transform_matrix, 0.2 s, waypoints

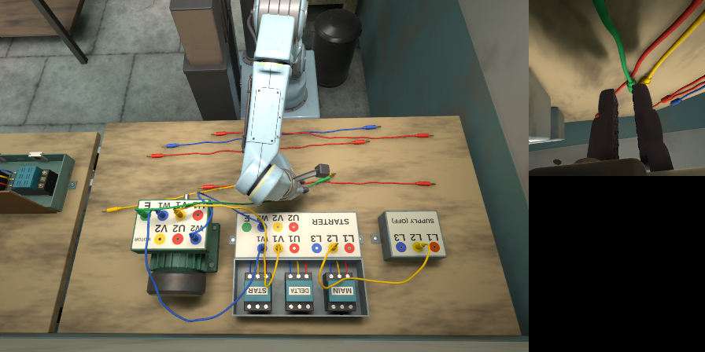R 82 -469 44, 52 22 -83, -39 92 0, 12. Base. Camera 13 -753 779, -3 40 -92, 100 -1 -4
matrix: -0.764 -0.387 0.517 0.082 -0.320 0.922 0.217 -0.469 -0.560 0.000 -0.828 0.044; gripper: 0.012
base: 0.000 0.000 0.000

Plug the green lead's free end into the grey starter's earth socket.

matrix: -0.757 -0.371 0.538 0.083 -0.299 0.929 0.219 -0.470 -0.581 0.005 -0.814 0.040
